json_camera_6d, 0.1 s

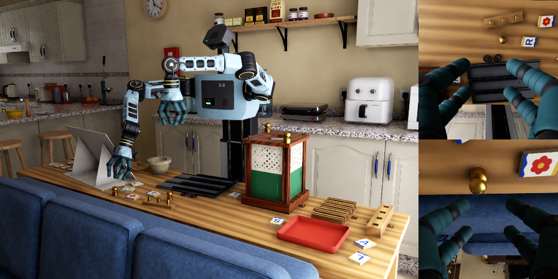R -410 160 1599, -24 95 -18, 81 9 -58, 38, tips 18 -28 131, 19 27 131, -19 27 131, -19 -27 131. L -144 -70 1422, 2 98 20, -81 -10 57, 38, tips 19 27 131, 19 -27 131, -19 -27 131, -19 27 131. Base. Camera 556, -2 -98 -20
{"right": {"position": [-0.410, 0.160, 1.599], "rotation": [0.536, 0.282, 0.796, 0.810, 0.093, -0.579], "gripper": 0.038, "thumb": [0.018, -0.028, 0.131], "index": [0.019, 0.027, 0.131], "middle": [-0.019, 0.027, 0.131], "ring": [-0.019, -0.027, 0.131]}, "left": {"position": [-0.144, -0.070, 1.422], "rotation": [-0.582, 0.179, -0.793, -0.813, -0.102, 0.574], "gripper": 0.038, "thumb": [0.019, 0.027, 0.131], "index": [0.019, -0.027, 0.131], "middle": [-0.019, -0.027, 0.131], "ring": [-0.019, 0.027, 0.131]}, "base": [0.000, 0.000, 0.000]}

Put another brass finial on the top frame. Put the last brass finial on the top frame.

{"right": {"position": [-0.423, 0.160, 1.604], "rotation": [0.562, 0.153, 0.813, 0.810, 0.099, -0.578], "gripper": 0.038, "thumb": [0.018, -0.028, 0.131], "index": [0.019, 0.027, 0.131], "middle": [-0.019, 0.027, 0.131], "ring": [-0.019, -0.027, 0.131]}, "left": {"position": [-0.146, -0.046, 1.434], "rotation": [-0.582, 0.180, -0.793, -0.813, -0.101, 0.574], "gripper": 0.038, "thumb": [0.019, 0.028, 0.131], "index": [0.019, -0.028, 0.131], "middle": [-0.019, -0.027, 0.131], "ring": [-0.019, 0.027, 0.131]}, "base": [0.000, 0.000, 0.000]}
